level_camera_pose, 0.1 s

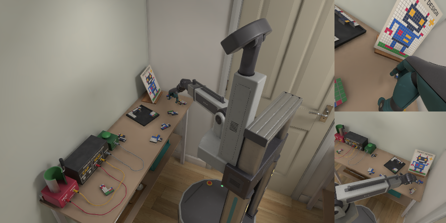R 55 1168 1643, 0 100 -1, -72 0 69, 37, tips 15 10 122, 15 86 123, 6 36 87, -9 32 79, -18 32 70. Base. Camera 1227, 0 62 79, 100 -1 0
R514792661500600499428500569037t500500500i500500500m500500500r500500500l500500500 B500500500

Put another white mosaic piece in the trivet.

R525793667500600500429500571037m500500499r500500499
